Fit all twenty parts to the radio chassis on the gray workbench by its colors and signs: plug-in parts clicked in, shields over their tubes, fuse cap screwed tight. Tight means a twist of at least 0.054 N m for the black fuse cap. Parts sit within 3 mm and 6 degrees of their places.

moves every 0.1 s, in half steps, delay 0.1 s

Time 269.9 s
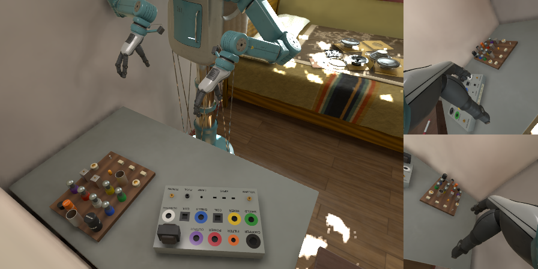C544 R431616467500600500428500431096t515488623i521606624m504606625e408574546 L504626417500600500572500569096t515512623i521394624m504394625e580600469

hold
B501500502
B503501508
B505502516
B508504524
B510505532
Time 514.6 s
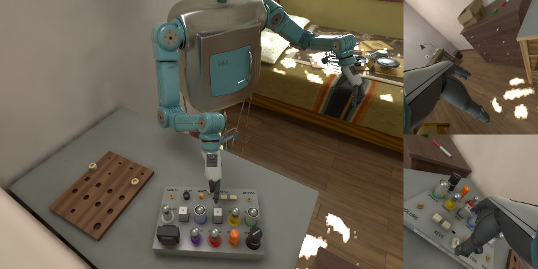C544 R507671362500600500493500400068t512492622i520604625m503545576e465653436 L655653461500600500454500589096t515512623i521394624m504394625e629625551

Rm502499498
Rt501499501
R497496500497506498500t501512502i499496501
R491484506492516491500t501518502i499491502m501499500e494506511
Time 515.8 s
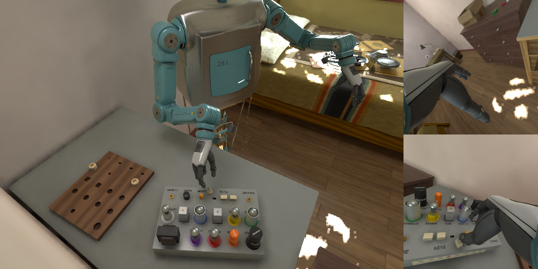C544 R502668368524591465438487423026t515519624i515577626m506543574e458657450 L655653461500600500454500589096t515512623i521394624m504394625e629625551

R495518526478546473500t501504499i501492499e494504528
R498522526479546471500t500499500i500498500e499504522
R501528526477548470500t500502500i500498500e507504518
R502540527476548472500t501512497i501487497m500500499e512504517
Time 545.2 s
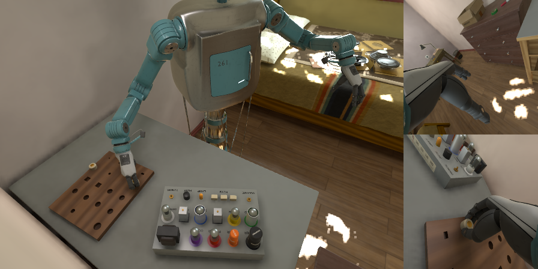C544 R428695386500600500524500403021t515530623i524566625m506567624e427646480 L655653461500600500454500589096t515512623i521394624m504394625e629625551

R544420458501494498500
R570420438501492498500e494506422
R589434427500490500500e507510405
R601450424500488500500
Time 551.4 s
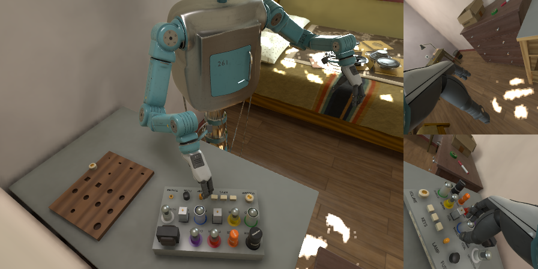C544 R493663357500600499534499406038t515520625i524573626m507573626e447647430 L655653461500600500454500589096t515512623i521394624m504394625e629625551

R365498515502528501500
R366500521500526500500
R367502526500526500500
R367502532502528501500
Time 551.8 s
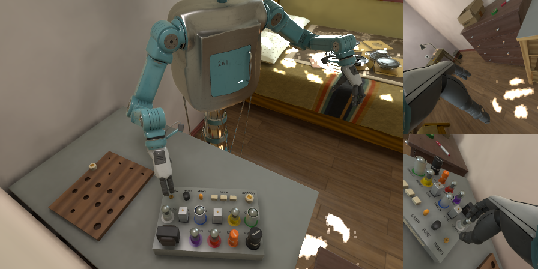C544 R464663360500600499514499401038t515520625i524573626m507573626e433646441 L655653461500600500454500589096t515512623i521394624m504394625e629625551

R370502539502528501500
R372502546502528501500
R374502550500528503500
R375504555502528501500
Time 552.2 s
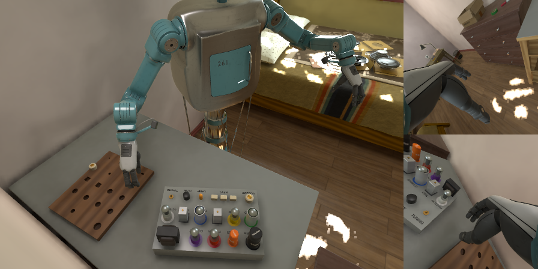C544 R437663369500600500494500400038t515520625i524573626m507573626e424645455 L655653461500600500454500589096t515512623i521394624m504394625e629625551

R377506559500528500500
R380510565500528500500
R384514570502526501500
R386518574502526501500
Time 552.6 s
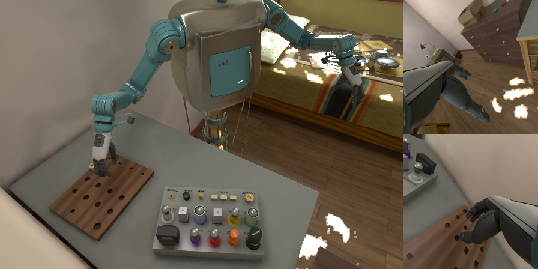C544 R411665382500600500474500403038t515520625i524573626m507573626e421644470 L655653461500600500454500589096t515512623i521394624m504394625e629625551

R391524577502526501500
R397534580502526501500
R402546579502524501500
R417566570499520502500
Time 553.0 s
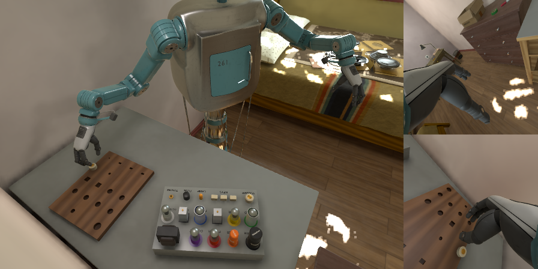C544 R386672400500600501455501411038t515520625i524573626m507573626e423642486 L655653461500600500454500589096t515512623i521394624m504394625e629625551

R438578555499516502500
R465568533
R487546513502504501500
R499526502
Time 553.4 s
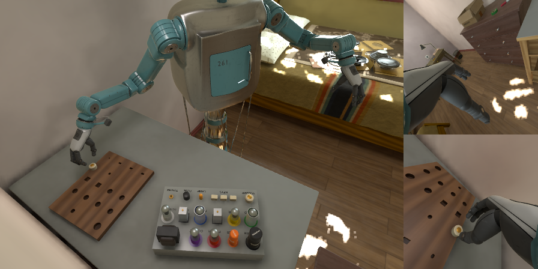C544 R377684408500600500449500414038t515520625i524573626m507573626e427643489 L655653461500600500454500589096t515512623i521394624m504394625e629625551

hold
R500502500
hold
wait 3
R501524498e510510493
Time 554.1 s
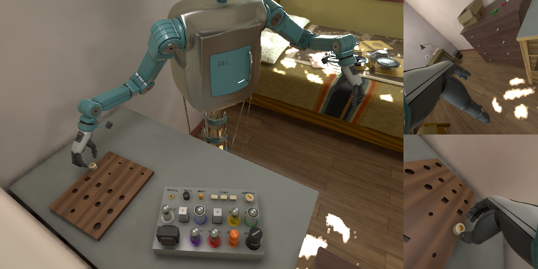C544 R377687408500600501448500414038t515520625i524573626m507573626e428644489 L655653461500600500454500589096t515512623i521394624m504394625e629625551

R501546498e516514489
R501546498
R500530500
R500516500498500499500
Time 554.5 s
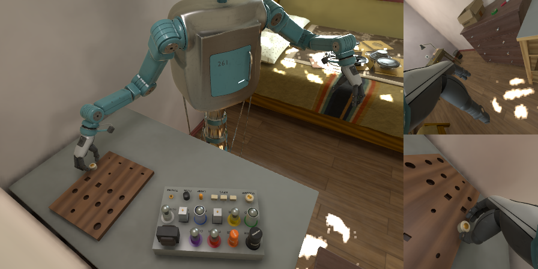C544 R377693408500600501448500414038t515520625i524573626m507573626e430646488 L655653461500600500454500589096t515512623i521394624m504394625e629625551

hold
R500500500
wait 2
Rt500506500i500493500m500494500
Rt500512500i500488500m500488500
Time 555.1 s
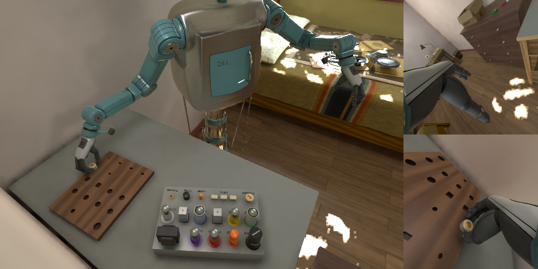C544 R377695408500600500448500414038t515520625i524573626m507573626e430646488 L655653461500600500454500589096t515512623i521394624m504394625e629625551

Rt500510498i499495499m500495499
Rt500501500i499497500m500498500
Rt501512497i499493498m500494498
Rt502525492i498485496m499486495
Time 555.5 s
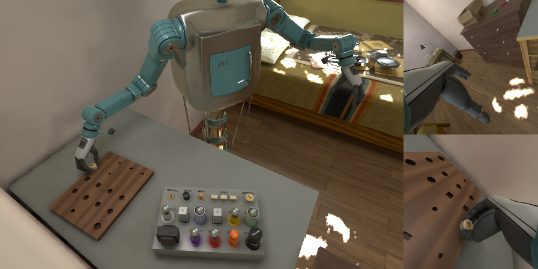C544 R377695408500600500448500414025t515527624i524567626m507567626e430646488 L655653461500600500454500589096t515512623i521394624m504394625e629625551

Rt504538483i497480492m499481491
hold
R502488497i497481493m499482492
R506468492t504536484
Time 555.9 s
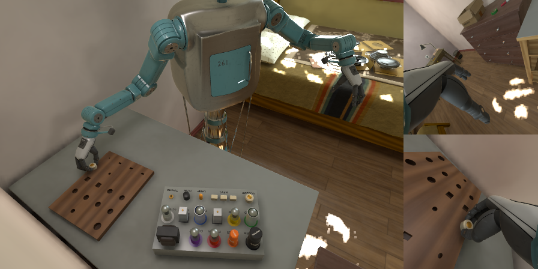C544 R377695408500600500448500414021t515529624i523564625m506565625e430646488 L655653461500600500454500589096t515512623i521394624m504394625e629625551

R517450471500496500500t504535484
R539444439500492500500t503533486i498482494m500483493
R563448415500490500500t503530487i498483494m500484493
R576460404500488500500t502529489i498484495m500485494
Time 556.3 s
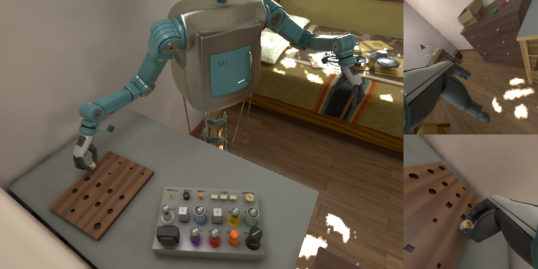C544 R381687402500600500451500413021t516529624i523565625m506565625e428646485 L655653462500600500454500589096t515512623i521394624m504394625e629625551

R586468404500486500500t502527490i498485495
R594474410500486500500t502526490m499486494
R602480419500486500500t502525491i498486495
R609482427500484500500i498487496m499487495
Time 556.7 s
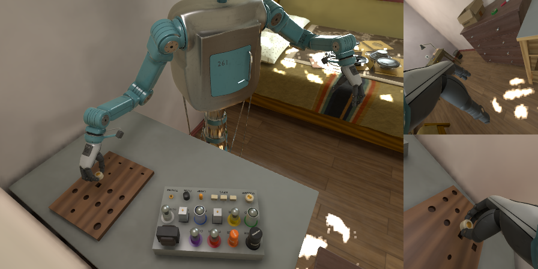C544 R399679382500600500459500409021t515529624i525564625m507566625e428648472 L655653461500600500454500589096t515512623i521394624m504394625e629625551

R614480436498484499500
R621480447500486497500
R626482457501486498500t502526491i497486496m499486494
R627482469500484500500
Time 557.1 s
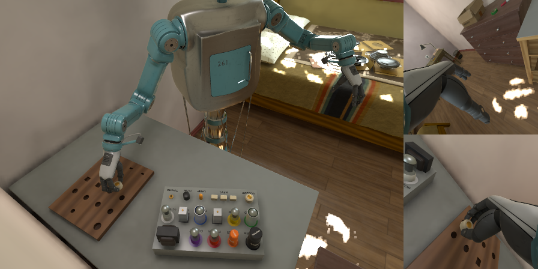C544 R426675367500600501470501405021t515529624i525564625m506566626e434651457 L655653461500600500454500589096t515512623i521394624m504394625e629625551

R630486481498484499500
R633494491498486499500
R624508499500488500500
R608526504501488498500
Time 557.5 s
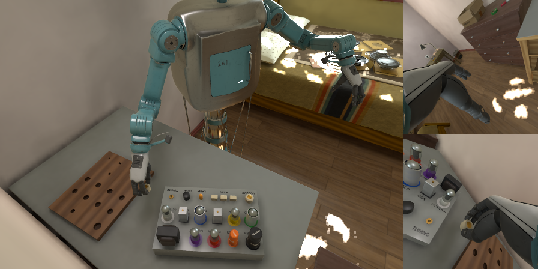C544 R450673364500600500479500402021t515528624i524564626m506565625e441654453 L655653461500600500454500589096t515512623i521394624m504394625e629625551

R576536505
R538538504
R509530502500498500500
R500518500
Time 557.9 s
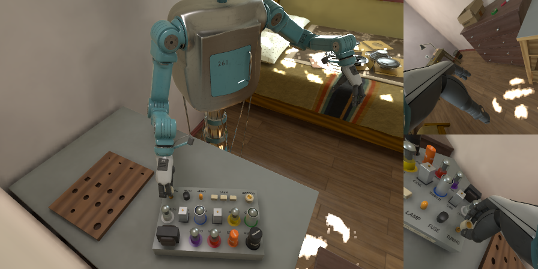C544 R467679365500600501484501401021t515528624i524564626m506565625e449656453 L655654461500600500454500589096t515512623i521394624m504394625e629625551

hold
hold
hold
hold
